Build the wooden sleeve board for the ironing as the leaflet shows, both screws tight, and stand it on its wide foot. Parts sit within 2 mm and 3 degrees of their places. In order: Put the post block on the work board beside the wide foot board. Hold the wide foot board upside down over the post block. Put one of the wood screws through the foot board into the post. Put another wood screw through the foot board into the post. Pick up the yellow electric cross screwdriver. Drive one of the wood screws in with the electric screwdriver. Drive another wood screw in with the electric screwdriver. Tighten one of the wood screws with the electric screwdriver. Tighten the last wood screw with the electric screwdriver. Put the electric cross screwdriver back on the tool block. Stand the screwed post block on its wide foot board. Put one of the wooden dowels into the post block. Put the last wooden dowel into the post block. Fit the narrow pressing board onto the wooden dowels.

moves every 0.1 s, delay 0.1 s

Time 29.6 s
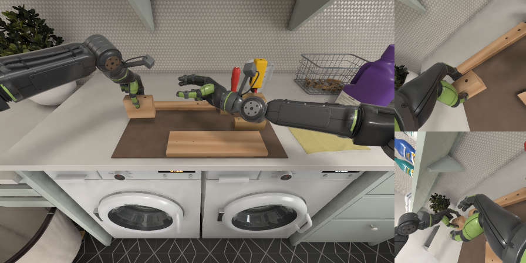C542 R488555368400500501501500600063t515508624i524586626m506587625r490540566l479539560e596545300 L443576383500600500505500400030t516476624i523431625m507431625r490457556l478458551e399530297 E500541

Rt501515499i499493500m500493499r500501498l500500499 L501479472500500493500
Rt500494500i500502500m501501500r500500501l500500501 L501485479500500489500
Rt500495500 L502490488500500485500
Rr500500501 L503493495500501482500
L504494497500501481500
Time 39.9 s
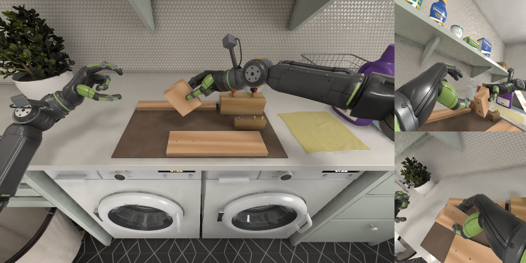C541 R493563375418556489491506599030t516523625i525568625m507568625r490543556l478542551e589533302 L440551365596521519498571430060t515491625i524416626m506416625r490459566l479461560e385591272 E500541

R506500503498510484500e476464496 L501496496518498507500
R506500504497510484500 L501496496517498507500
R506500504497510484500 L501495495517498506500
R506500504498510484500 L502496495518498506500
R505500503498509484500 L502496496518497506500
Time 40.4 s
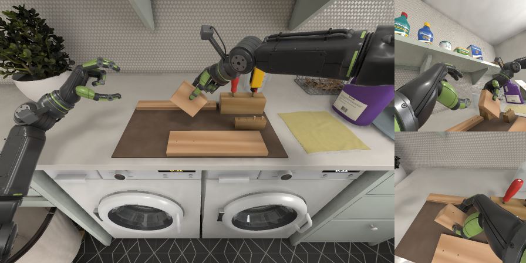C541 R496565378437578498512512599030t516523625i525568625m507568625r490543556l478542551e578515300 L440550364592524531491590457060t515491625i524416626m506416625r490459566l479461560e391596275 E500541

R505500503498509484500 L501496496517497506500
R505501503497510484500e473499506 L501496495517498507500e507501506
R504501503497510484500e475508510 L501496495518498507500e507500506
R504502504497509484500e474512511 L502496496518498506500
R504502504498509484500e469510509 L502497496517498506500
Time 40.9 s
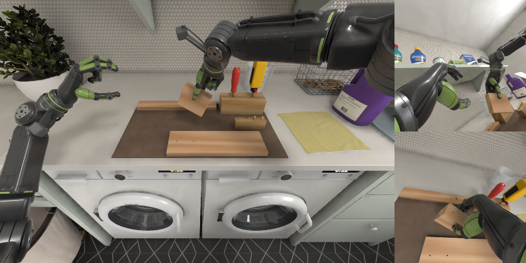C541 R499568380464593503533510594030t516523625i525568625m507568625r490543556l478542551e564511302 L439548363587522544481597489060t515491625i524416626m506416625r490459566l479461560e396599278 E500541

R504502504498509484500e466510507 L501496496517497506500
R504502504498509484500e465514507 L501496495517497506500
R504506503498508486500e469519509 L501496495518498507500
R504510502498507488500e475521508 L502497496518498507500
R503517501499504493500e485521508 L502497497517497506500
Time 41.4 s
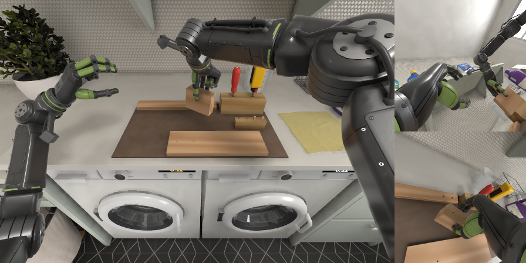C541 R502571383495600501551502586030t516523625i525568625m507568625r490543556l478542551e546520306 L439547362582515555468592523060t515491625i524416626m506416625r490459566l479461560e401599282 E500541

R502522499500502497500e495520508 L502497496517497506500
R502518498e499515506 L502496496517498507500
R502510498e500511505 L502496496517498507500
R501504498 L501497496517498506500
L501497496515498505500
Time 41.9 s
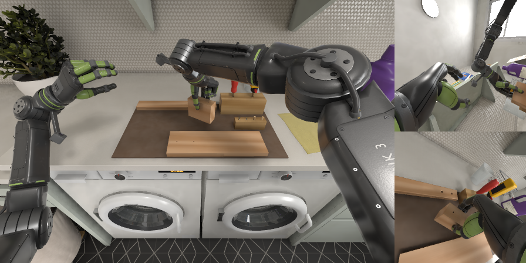C542 R503580384500600500554500584030t516523625i525568625m507568625r490543556l478542551e546526309 L439546361579507561457577547060t515491625i524416626m506416625r490459566l479461560e403599284 E500541

L501497497511499504500
L501498497507499503500
hold
hold
L501499499500500500500
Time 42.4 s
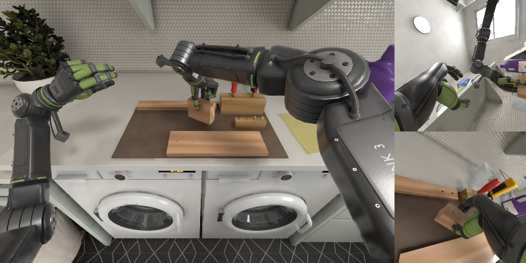C541 R503580384500600500554500584030t516523625i525568625m507568625r490543556l478542551e546526309 L439545360577500564451565559060t515491625i524416626m506416625r490459566l479461560e404598285 E500541

hold
R502499499
R502501499500499500500
R503505499499498499500e500509503
R503509499499498499500e502514504
R503511500500498500500
R502510500500498500500
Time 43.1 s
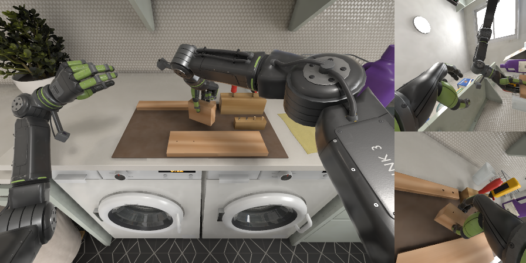C541 R503584384501600499552500586030t516523625i525568625m507568625r490543556l478542551e547530310 L439545360577500564451565559060t515491625i524416626m506416625r490459566l479461560e404598286 E500541

R502507499
R501504498
R502502498
hold
Rt502528491i497485496m499487495
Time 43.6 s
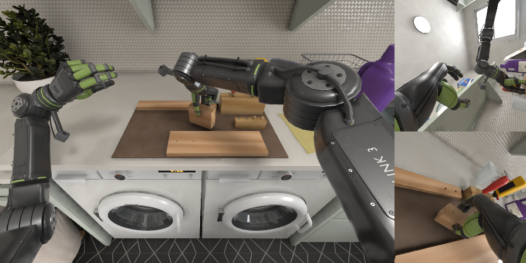C541 R504587384501600499550500586030t516523625i525568625m507568625r490543556l478542551e548531310 L439545360577500564451565559060t515491625i524416626m506416625r490459566l479461560e404598286 E500541

Rt501510498i499495499m500496499
Rt500499500i500501500m500501500
Rt500497500i501503500m500503500
Rt500496500i501505500m500505500
Rt499487499i500515499m500515499r500498504l500498504
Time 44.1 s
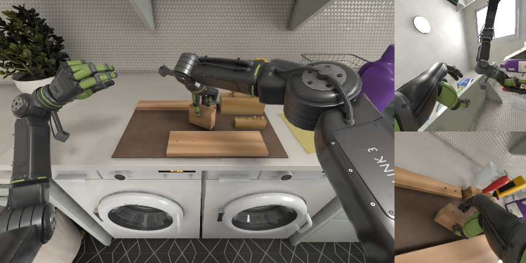C541 R504588384501600499550500586034t516521625i524570625m507570626r490543556l478542551e548531310 L439545360577500564451565559060t515491625i524416626m506416625r490459566l479461560e404598286 E500541

Rt499489500i499511500m500512500r500499503l500499503
Rt499493500m500508500r500498507l501498506
Rt500499500r500499504
Rt500501500l500500503
Rt500501500r500500502l500500502
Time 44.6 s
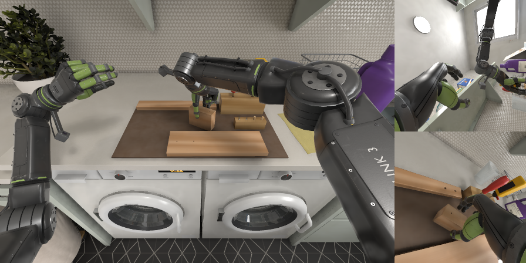C541 R504587384501600499550500586058t515510625i524583625m507583625r490541562l479539556e548531311 L439545360577500564451565559060t515491625i524416626m506416625r490459566l479461560e404598286 E500541

Rr500500502
Rt500501500r500500502
Rr500500502l501500501
Rr500500502
hold
R501496498l500500501
R501492498
R501486499
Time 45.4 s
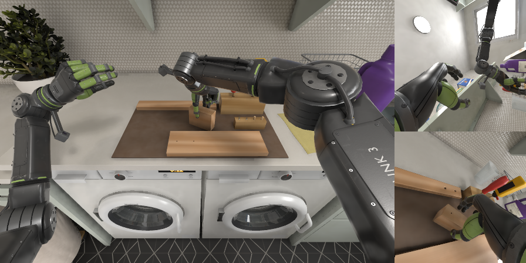C541 R504586384502600499550500586057t515511624i524583625m507583626r490540566l479539560e548531310 L439545360577500564451565559060t515491625i524416626m506416625r490459566l479461560e404598286 E500541

R501481499
R501478498
R501479498
R501485498e497501500
R501491499e497504501
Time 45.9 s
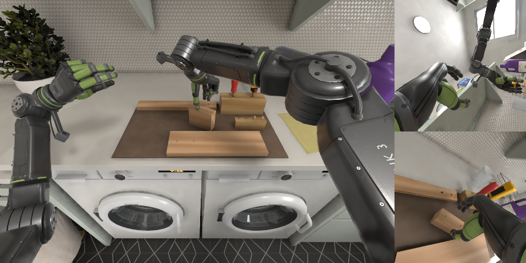C541 R504577384501600499550500586057t515511624i524583625m507583626r490540566l479539560e547527309 L439545360577500564451565559060t515491625i524416626m506416625r490459566l479461560e404598286 E500541

R502496499e498504501
hold
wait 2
Lt500501500i500499500
Lt500505501i499493501m500496501r500500504l500500501
Lt500513500i499486500m499489501r499499526l501503512
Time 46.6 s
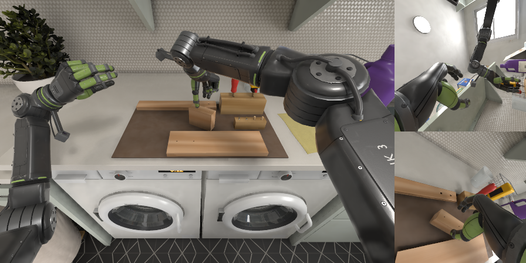C541 R504576384501600499550500586057t515511624i524583625m507583626r490540566l479539560e547528310 L439545360577500564451565559060t515491625i524416626m506416625r490459566l479461560e404598286 E500541

Lt500518499i498483499m498483501r497474551l499491537
Lt500516498i498486498m498482500r496442550l495458547
Lm499488499r499441529l491438531
Li499497499r500464507l494444505
Lr501484498
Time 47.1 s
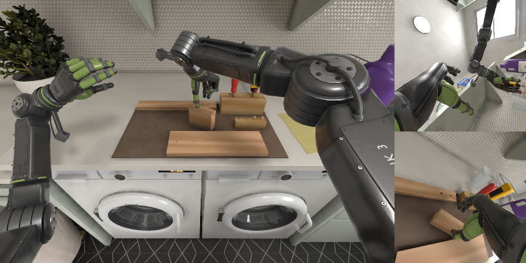C541 R504576384501600499550500586057t515511624i524583625m507583626r490540566l479539560e547528310 L439545360577500564451565559096t515511623i521395624m504395626r487412623l474426610e404598286 E500541

Lr500491499l500489495
Rt500499500i500502500 Lr500493499
Rt499488500i500515498m499508499r500499505l500499501
Rt499471495i499532491m499524495r498509529l501499514
Rt500460487i497537487m498536490r496544547l497520540
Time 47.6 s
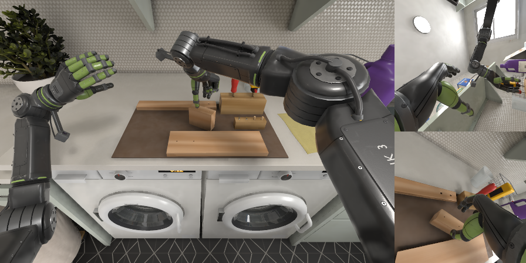C541 R504576384501600499550500586062t515509625i524586625m507584625r490540567l479539560e547528310 L439545360577500564451565559096t515512623i521394624m504393625r488394622l472396602e404598286 E500541

Rt500465483i497532484m498534487r495578537l492562539
Rt499480487r498579510l489584509
Rt500492492m499514491r502546494l493566485
Rt500497496i500503498r503518492l499528483
Rr501508495l501507493
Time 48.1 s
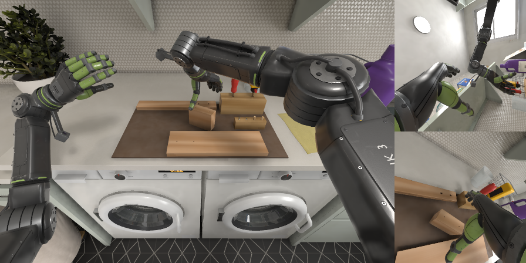C541 R504576384501600499550500586096t514465608i521629608m504626611r486623609l469616592e547528310 L439545360577500564451565559096t515512623i521394624m504393625r488394622l472396602e404598286 E500541

Rl500503496
hold
hold
Rl500501500
Rt500503503i500495504m500496503r500497503l501498503 L502498498t500494501i500504501m500504500r500503500l500502501
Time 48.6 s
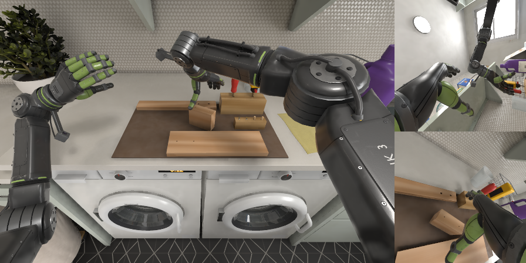C541 R504576384501600499550500586096t515464606i521630607m504631608r487630604l469625583e547528310 L439545360577500564451565559096t515512623i521394624m504393625r488394622l472396602e404598286 E500541

R504499496500498500500t500510509i500487510m500488510r500488510l503491510 L502495498t500484501i500516501m500512500r500512500l501509505
R507499492500496500500t500512510i500487510m500488510 L503491498499499500500t500485501m500512500l501508504
R514499485500492500500t500510508i500489508m500488509r500488509l502491509 L505490496495497499500t500488500i500512500m500512500r500511500
R519500477500488501500t501507505m500495504r500495503l500497503 L508493494491494498500t500488500i500512500m500512500r500511500l500511503
R523499472500486501500t501505502i500497502m500496502r500496503l500496503 L510499492488492497500t500487500i500513500m500512500r500511500l500513502
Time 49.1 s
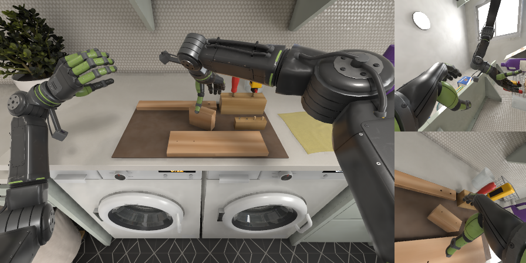C542 R509576378501600500540500592096t515476617i521615619m504616620r487616616l472615595e561526309 L441542359574504567450570551067t515493624i521413625m504410625r488409622l473408608e403599283 E500541

R525500469500484501500t500501501m500499500 L511505491486491496500t500493500i500512500m500512500r500511500l499513501
R525500468499483501500t500502500i500493503m500495501e548496486 L511508491485490496500t500496500i500505500m500510500r500511500e489513474
R525500469499483500500t500496498i500499500m500499501 L511509492485490496500t500497500i500502500m500505500r500505500l499501499e486509473
R523505472499485500500t500502500i500499500m500501500 L511510492485490496500i500501500m500504500r500505500l500501500
R520510475499487501500t500512504i500496501m500498500 L512509492485490496500t500497500
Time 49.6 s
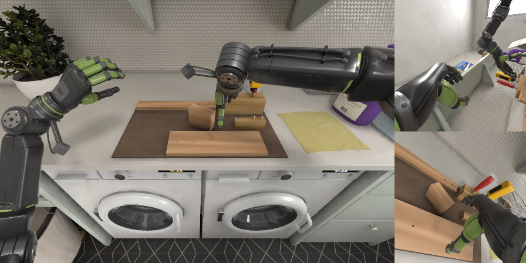C541 R520576364501600501513499599096t515478618i521611621m504613621r487615617l473609599e582524303 L445547356562518576448582523046t515484624i521424625m504423625r488422622l472421609e397605273 E500541

R515518483499490501500t500503501i500503499m500501500 L512509493485490496500t500494499i500504499m500503499
R509525490500494500500t500508502i500497501m500497501 L512509493485490496500t500499500i501500500m499500500
R504522495t500493498i500504499m500502500 L511507493487491497500i500499500
R501513498t500495499 L508505494489493497500m500499500
R500507499t500494498 L507504494491494497500e480474492
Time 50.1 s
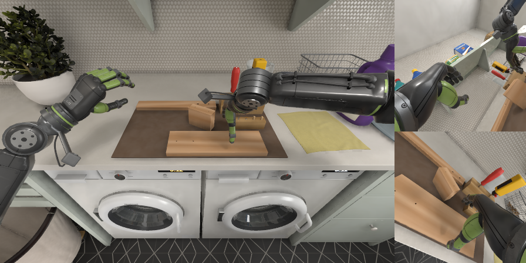C541 R525587358500600500500500600096t515483620i521612620m504613621r487615617l473609599e594530299 L451553353549535579452587491042t515481624i521425625m504425625r488424622l472422609e383597260 E500541

R500505498 L510506493490494497500e503503501
L513507493487493497500e524530510
R502500499 L512508494484490496500
L511508494484489496500
L511508494485490496500
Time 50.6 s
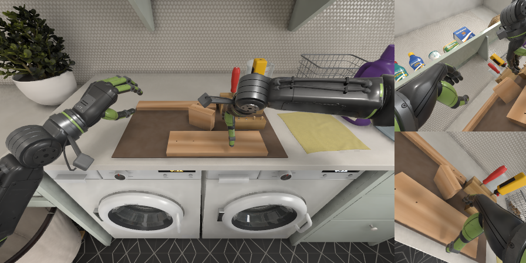C541 R525589357500600500501500600096t515480618i521613620m504614621r487615617l473609599e594531299 L456558350540553575463584460042t515482624i521425625m504424625r488424622l472422609e390604263 E500541

L511507494486490497500
L509506494489492498500
L505504496493495498500
L503501497496498499500
hold
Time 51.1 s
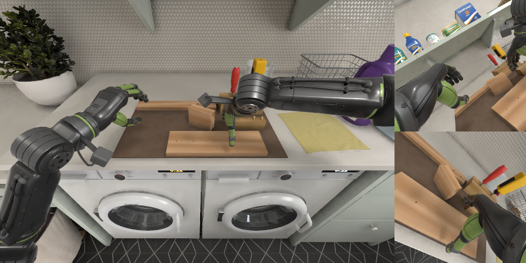C541 R525589357500600500501500600096t515480618i521613620m504614621r487615617l473609599e594531299 L459562348533564569473577442042t515482624i521425625m504424625r488424622l472422609e398607269 E500541

Rl499503497
L500500499
hold
Rt500495497i500507495m500507495r500507495l499509493
R500501499t500493496
R501503498t499494496
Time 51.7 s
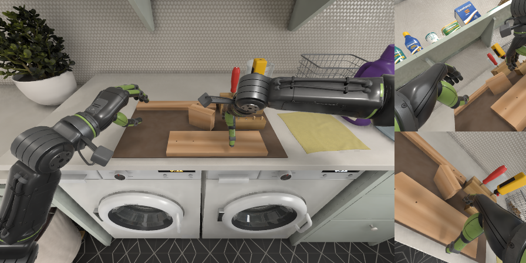C541 R525589357500600500501500600096t515477617i521617618m504618618r487618615l472613596e594531299 L459562348533564569473577442042t515482624i521425625m504424625r488424622l472422609e398607269 E500541

R501505497500501500500t500497498
R501507497t500499499
R500508497500501500500
R501510497500501500500e498503502
R501513497e498503502
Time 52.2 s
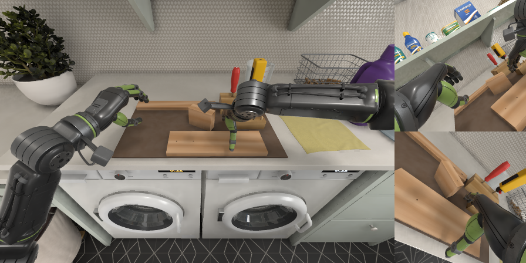C541 R525593357500600500502500600096t515473614i521620615m504621616r487622612l472617593e594533300 L459562348533564569472577442042t515482624i521425625m504424625r488424622l472422609e398607269 E500541

R500515498
R500516499
R500514499
R501510499
R501505499
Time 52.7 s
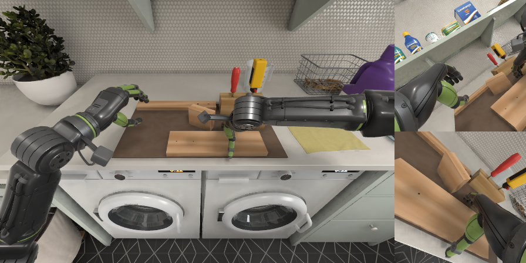C541 R525602356500600500502500600096t515473614i521620615m504621616r487622612l472617593e594537301 L459562348533564569472577442042t515482624i521425625m504424625r488424622l472422609e398607269 E500541

R500501499
hold
hold
Rt500503502i500495504m500495504r500495504l500495505
Rt500505504
Rt500505503i500494504m500495504r500495504l500495504
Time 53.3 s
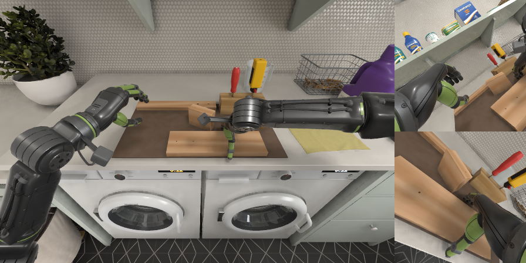C541 R525602356500600500503500600096t515474615i521619617m504619618r487619614l472614595e594537301 L459562348533564569472577442042t515482624i521425625m504424625r488424622l472422609e398607269 E500541

Ri500492504m500494503r500494504l500492506
Rt500502501i500493504m500494503r500494504l500491506
Rt500502501i500494503m500495503r500493503
Rt500503502i500495503m500496503r500493503l500496502
Rt500504502i500499500m500496502r500494502l500496502
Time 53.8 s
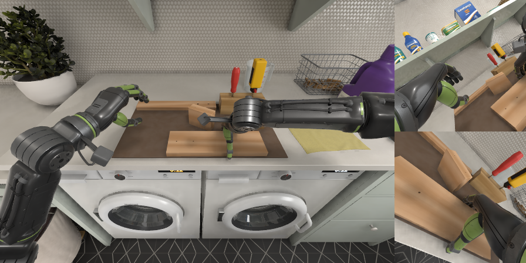C541 R525602356500600500502500600096t515480618i521610622m504611623r487610620l472602604e594537301 L459562348533564569472577442042t515482624i521425625m504424625r488424622l472422609e398607269 E500541

Rt500505503m500495502r500496501
Rt500505503m500495501r500501500l500502499
Rt500505503m500495501l500502499
R501500497t500503501i500496502m499500500r500498501
Rt500508502i500493503m500499501r500499500
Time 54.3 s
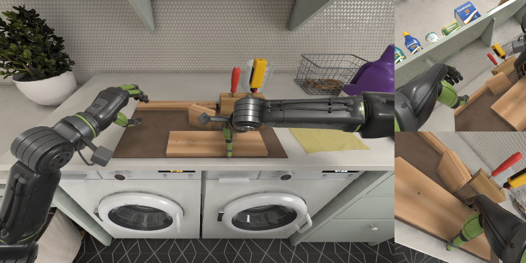C541 R525602357500600500503500600096t515484621i521609623m504607625r487608621l472601604e594537301 L459562347533564569472577442042t515482624i521425625m504424625r488424622l472422609e398607269 E500541

Rt500512502i500490503m500497500r500498501
Rt500513503m500495501
Rt500511502i500490503r500498501
Rr500496501
hold
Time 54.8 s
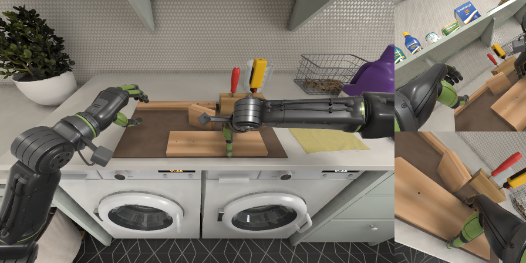C541 R525602357500600501502499600096t515486622i521609623m504607625r487608622l472601604e594537301 L459562348533564569472577442042t515482624i521425625m504424625r488424622l472422609e398607269 E500541

Rr500497501
hold
hold
R499501496499502500500 L501502498502499499500
R498501493499503500500 L501506497505499498500
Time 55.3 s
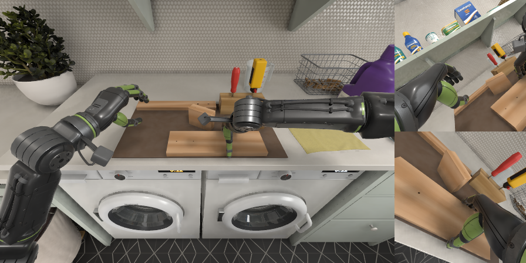C541 R525602356500600501503499600096t515486622i521609623m504607625r487608622l472601604e594537301 L459562347533563570473577443042t515482624i521425625m504424625r488424622l472422609e398608268 E500541

R496501487499504500500 L500511495509498496500
R493501482499505500500 L499515493513498495500
R491501479499507500500 L499519492515497494500
R490501478499507500500e487497506 L499522492517497493500
R490500480499507500500e489495505 L499523493517497493500
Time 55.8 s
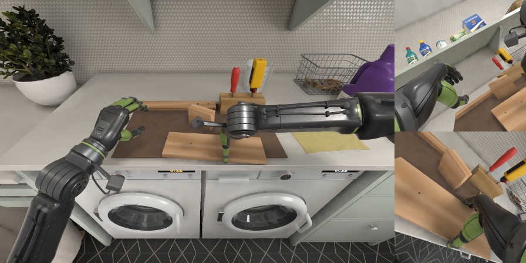C541 R522602349500600501514499599096t515486622i520609623m504607625r487607622l472601604e590536303 L459571345536541584483591462042t515482624i521424625m504424625r488424622l472422609e406622246 E500541

R491501482499506500500 L499523493517497493500
R493501486499504500500 L503522491516497493500
R495500490499502500500 L509521488515497494500
Rt499509502m501495500 L519520483512498495500
L529519478508499496500
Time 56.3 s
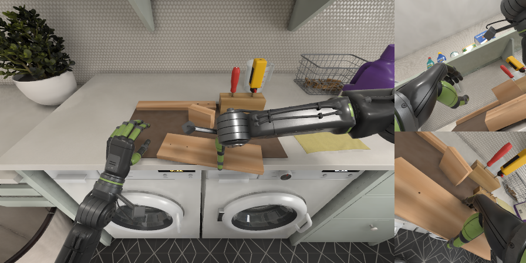C541 R519602344500600501521499598096t515486622i520608623m504607625r487607622l472601604e587535304 L463582340535512593496599489042t515482624i521425625m504424625r488424622l472422609e420628227 E500541

L537517473506500498500
L541516471504500499500
L542516471503500499500
L542517471503501499500
Rt497510503i500490504r501498500 L540519475503501499500
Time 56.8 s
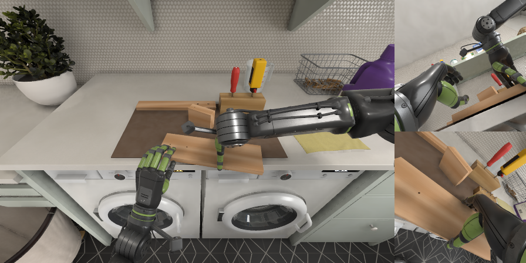C541 R519602344500600501521499598096t516486622i521608623m504607625r487607622l472601604e587535304 L483591326534504594499600496042t515482624i521425625m504424625r488424622l472422609e434628215 E500541

L536520480503501499500
L530519488
R499500498499500500500 L524518494
L516513497
R499501497 L509508499500500500500
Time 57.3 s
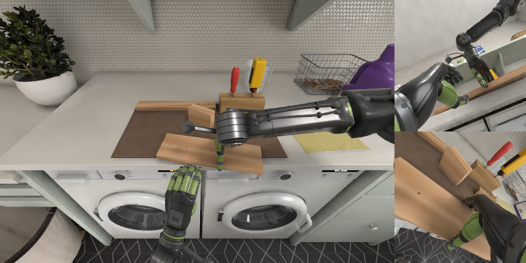C541 R519602344500600500522500598096t515484622i521607624m504606625r488606622l472601604e586535304 L499601319535500594500600500042t515482624i521425625m504424625r488424622l472422609e445627209 E500541

hold
L500500499
hold
hold
hold
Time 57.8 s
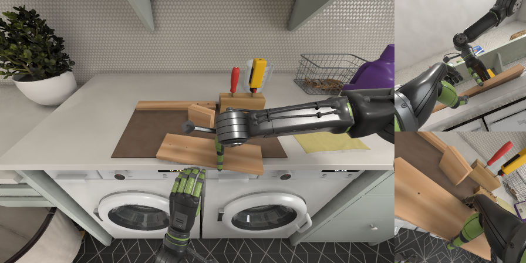C541 R519602344500600500522500598096t514484622i521607624m504606625r488607622l472601604e586535305 L501603319535500594500600500042t515482624i521424625m504424625r488424622l472422609e447627209 E500541

hold
L498500500
Rt499511502m500497501r500498501
hold
hold
